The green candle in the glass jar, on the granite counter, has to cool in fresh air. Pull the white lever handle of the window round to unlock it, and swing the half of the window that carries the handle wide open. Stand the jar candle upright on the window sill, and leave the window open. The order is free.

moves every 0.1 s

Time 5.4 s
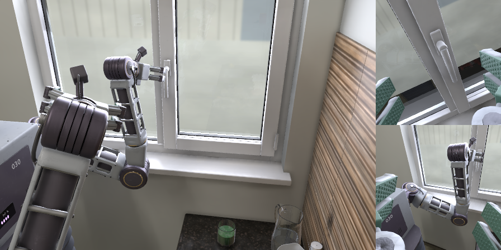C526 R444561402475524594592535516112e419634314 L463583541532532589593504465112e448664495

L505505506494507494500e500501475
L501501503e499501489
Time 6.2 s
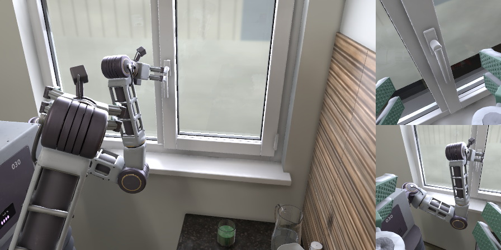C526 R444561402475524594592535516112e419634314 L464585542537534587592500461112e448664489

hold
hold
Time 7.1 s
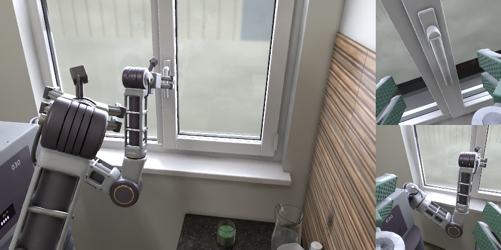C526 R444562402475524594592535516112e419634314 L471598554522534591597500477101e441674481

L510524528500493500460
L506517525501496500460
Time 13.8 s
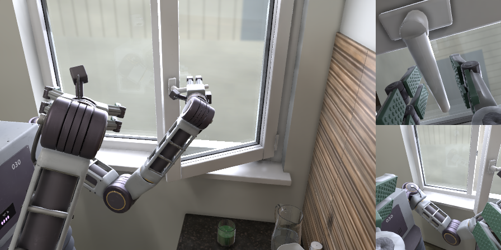C526 R444561402475524594592535516112e419634314 L505588511498498600497400498046e442666465

hold
L494499488499501501500
L487500475498502503500
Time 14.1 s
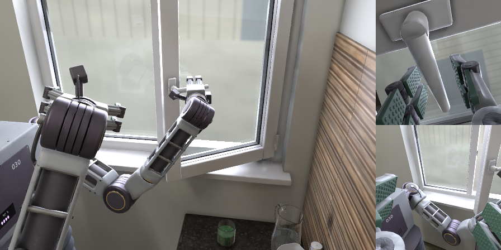C526 R444561402475524594592535516112e419634314 L504588510499499600497400499046e442666464

L476500466498504506500e489507483
L466500466497506508460e489513492
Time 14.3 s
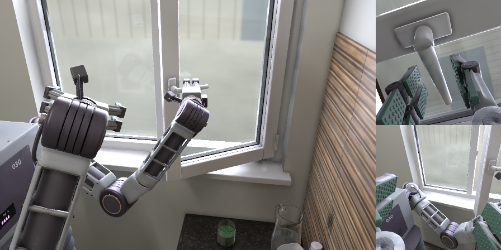C526 R444561402475524594592535516112e419634314 L500588503502500600501400500046e439667460

L456500474496509511460e486517494
L450501485495511513460e487518499
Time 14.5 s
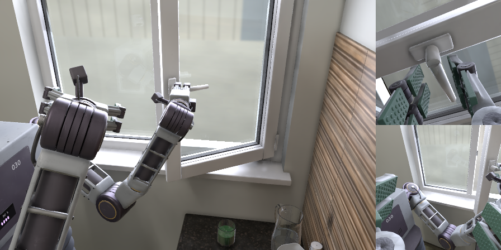C526 R444561401475524594592535516112e419634314 L492589496508503600509400502031e436671459

L448501494495512514469e486516495
L450501502495511514500e490512498
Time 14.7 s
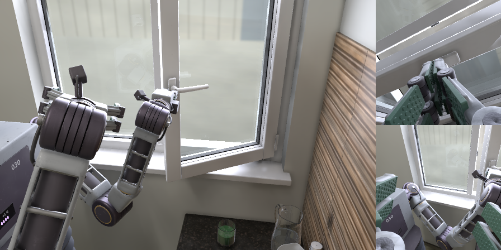C526 R444561401475524594592535516112e419634314 L481589494517507598519402504000e433675458

L456501513495511514500e496507503
L462501524495511515500e498503501
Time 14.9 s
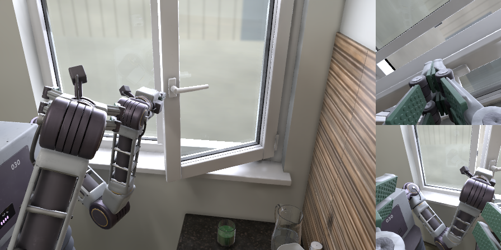C526 R444561401475524594592535516112e419634314 L472589496524513596529404505000e432677458

L469502536495511515500e498499496
L475502545494511515500e507494504
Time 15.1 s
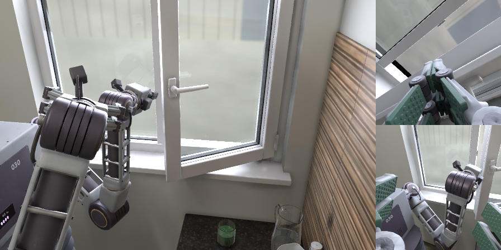C526 R444561401475524594592535516112e419634314 L465590503530519593540409506000e431677457

L480501551494511514500e516489514
L486501554495511514500e517485512
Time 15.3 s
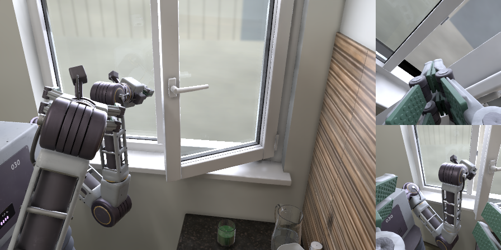C526 R444561401475524594592535516112e419634314 L462590510534525591548412506000e434675460

L499502553496511513500e515481505
L511502548496512513500e515479503
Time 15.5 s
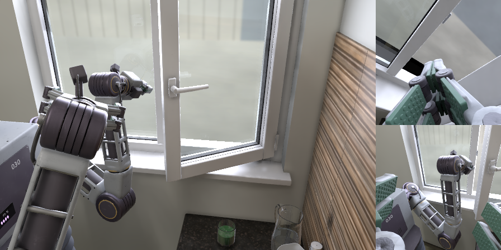C526 R444561402475524594592535516112e419634314 L461591524540533586559419504000e437671461

L521503528497511511500e511483500
L526502505498511508500e504489495
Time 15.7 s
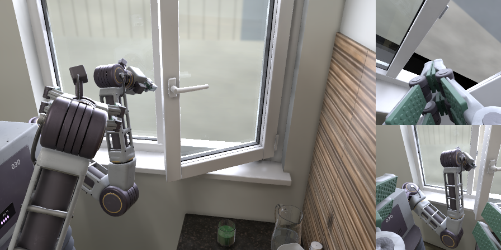C526 R444561402475524594592535516112e419634314 L465592531544539581566425501000e440666461

L526503485499510506500e498497491
L523501474500510504500e494500488
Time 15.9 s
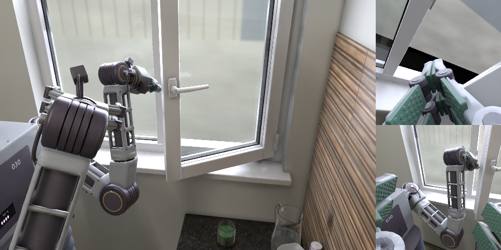C526 R444561402475524594592535516112e419634314 L469593529547542578569428497000e440665460

L528503464500511504500e492503488
R504500500 L532505459500511505500e496506499
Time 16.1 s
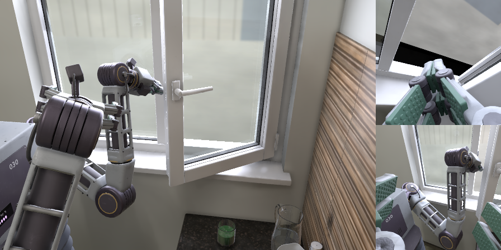C526 R443561402475524594592535516112e419634314 L473593522552543574571430491000e439665457

L533507456500513505500e496505499
L531507456500513505500e493503490
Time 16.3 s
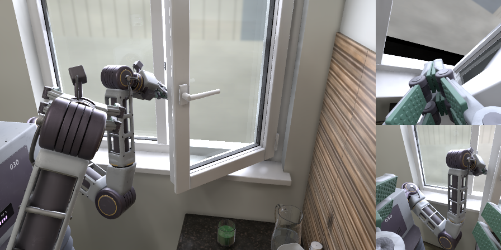C526 R445562401475524594592535516112e419634314 L480595513557545569572433485000e438666457

L527505455500514504500e491501485
R493497501 L524503454500514504500e497502497
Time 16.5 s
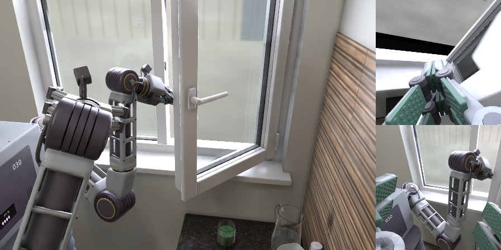C526 R446562402475524594592535516112e419634315 L486596506560547565573435479000e437666454

L525503455500514503500e499501499
L529504457500513503500e497500495
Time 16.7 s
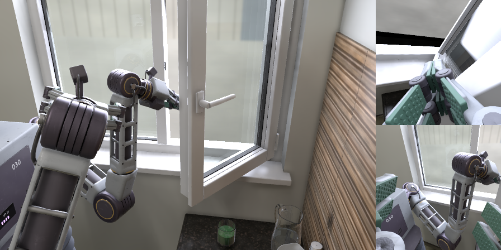C526 R444561402475524594592535516112e419634314 L491597496565548559572437472000e437667454

L532505456500514502500e500501500
L534505457500513501500e500500501
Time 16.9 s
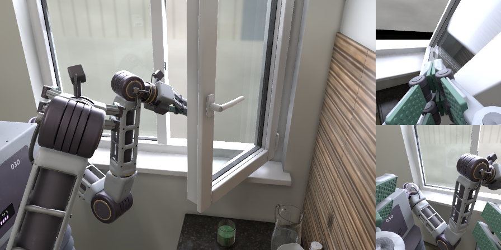C526 R443561402475524594592535516112e419634314 L497598487569549553571438465000e436666454

R501500501 L535506459500513500500e499500498
L536504461500513500500e503498503
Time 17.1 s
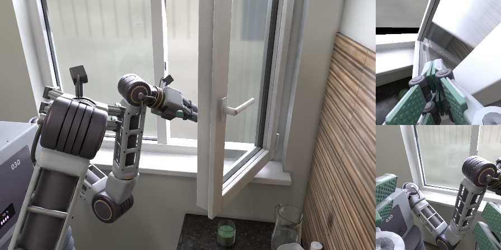C526 R444561402475524594592535516112e419634314 L507599476574550545567439457000e436666453

L535504464500513500500e504498505
L533503468499512499500e502496499
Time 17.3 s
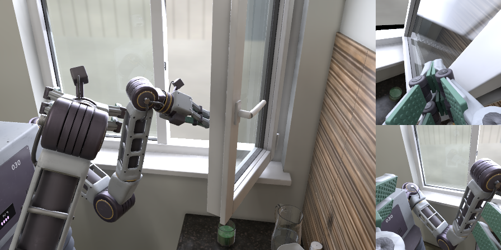C526 R444562401475524594592535516112e419634314 L514601467578550538563440451000e437666454

L530503473499511499500e500495495
L526502478500509499500e504496503
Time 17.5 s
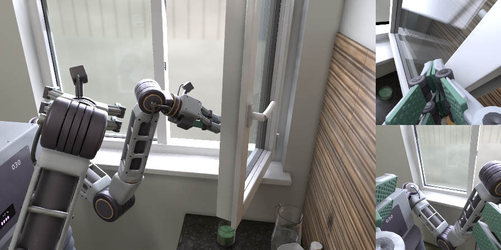C526 R444561402475524594592535516112e419634314 L520601462580550533560439448000e437665453

L520501484500507499500e508497512
L513500490500505499500e506498510
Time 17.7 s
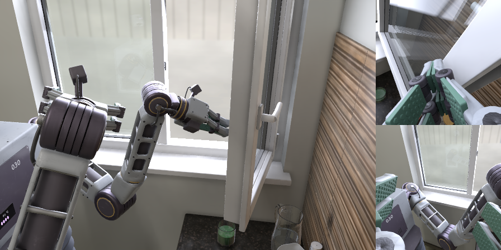C526 R444561401475524594592535516112e419634314 L525602458582550529557439444000e439664455

L506500497e503499505
hold
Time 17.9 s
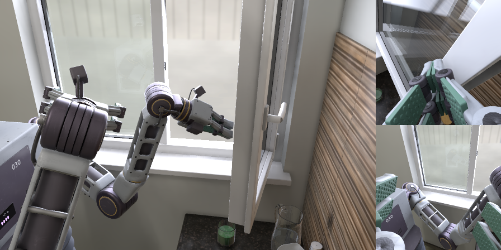C526 R444561402475524594592535516112e419634314 L528602455583550526555439443000e439664456

hold
hold
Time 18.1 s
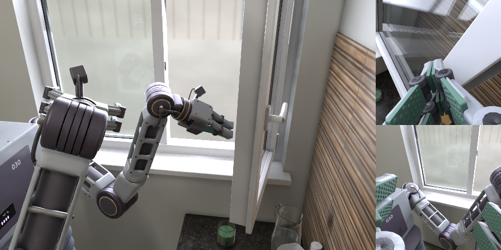C526 R444561402475524594592535516112e419634314 L528603455583550526555439443000e439664456

L499498502
hold
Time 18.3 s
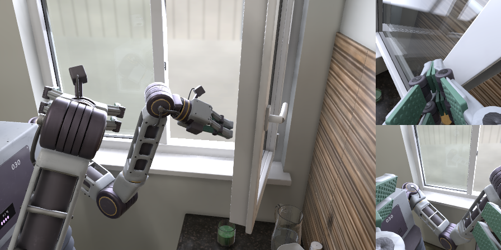C526 R444561402475524594592535516112e419634314 L527602455583550526555439443000e439664456

hold
L499498503
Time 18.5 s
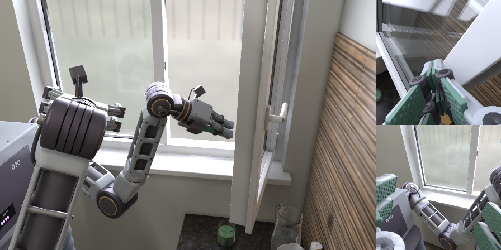C526 R444561401475524594592535516112e419634314 L528602455583550526554439443000e439664456

hold
L499498502
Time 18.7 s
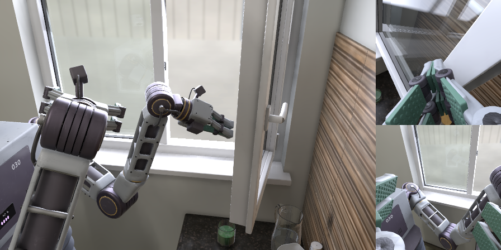C526 R444561402475524594592535516112e419634314 L528602456583550526554439443000e439664456

hold
hold
L494507510501502502517
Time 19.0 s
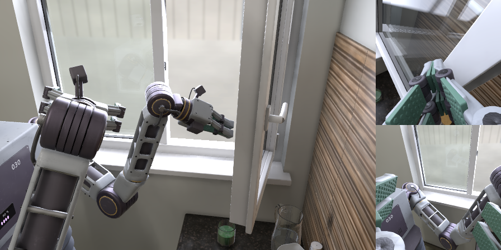C526 R444561402475524594592535516112e419634314 L528602456583550526554439443000e439664456

L489516520502505505535
L486525530504507507500
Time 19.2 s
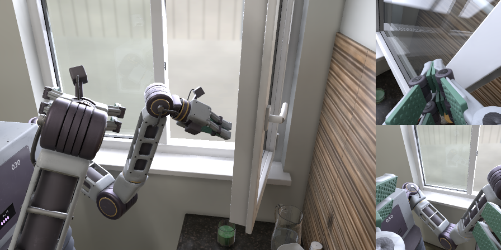C526 R444561401475524594592535516112e419634314 L526606459582552524554441440000e439666458

L487531534505509509540e495522518
L491537536505510510540e495522521
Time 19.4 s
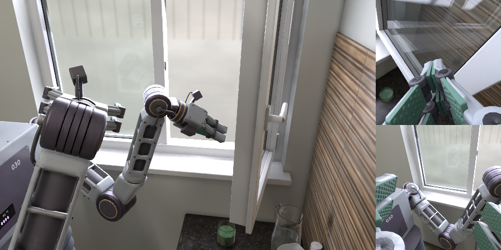C526 R444561401475524594592535516112e419634314 L523612466580556521554447434000e437671461

L496539535505510511540e492520515
L501541533506510511540e489515502
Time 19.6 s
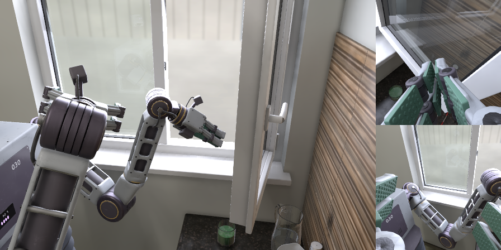C526 R444561402475524594592535516112e419634314 L523621473577561517552454428013e436676465

L503542531506510511540e489512498
L504543530506511511531e492512504
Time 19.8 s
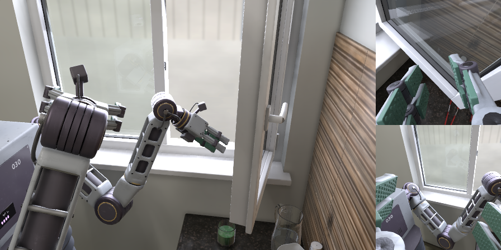C526 R444561402475524594592535516112e419634314 L524630480574566514550461423052e433679464

L505542530507511511520e494509503
L506543531507510511500e496508506
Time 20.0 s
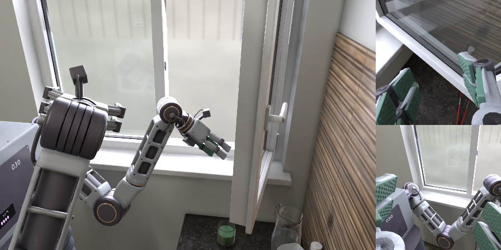C526 R444561402475524594592535516112e419634314 L525639486569571512546469417071e431681465

L506544530506510511510e497508508
L506543530506510510500e497505504
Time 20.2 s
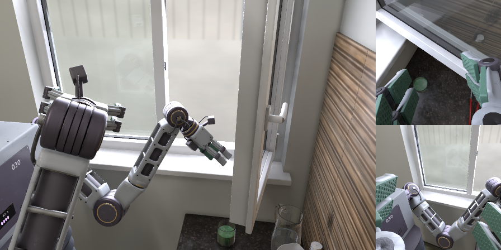C526 R444561402475524594592535516112e419634314 L526646491565575511543475413074e431683467

L505544528505510510511e496504501
L504545524505509509500e495506504
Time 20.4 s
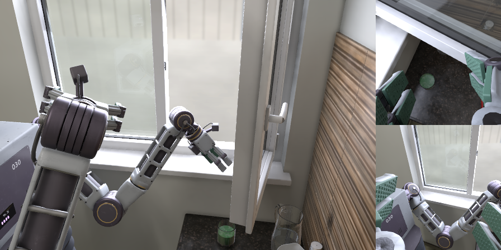C526 R444561402475524594592535516112e419634314 L528658498559580508536483409089e430684467

L504547521505508508506e494506501
L503549518505507507500e492508500
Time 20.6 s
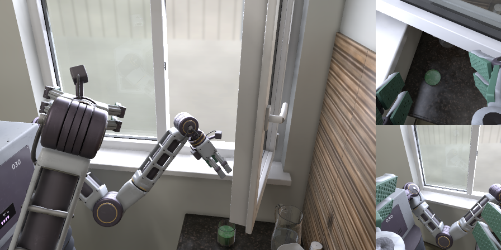C526 R444561402475524594592535516112e419634314 L529668503554584508532488406095e428685468

L502550514504506506504e490512504
L501550510503504504500e487515508
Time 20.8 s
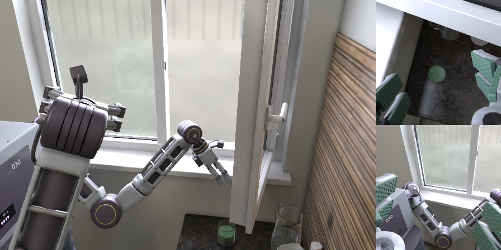C526 R444561402475524594592535516112e419634314 L530677505551585508528491404097e426688468

L500552508502503504504e486515508
L499552506502503503500e485514506
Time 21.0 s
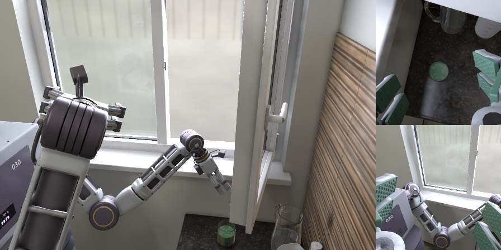C526 R444561402475524594592535516112e419634314 L530688507549587508526494404101e423691470

L499552505502503503505e485513505
L499551504502503502500e486512506
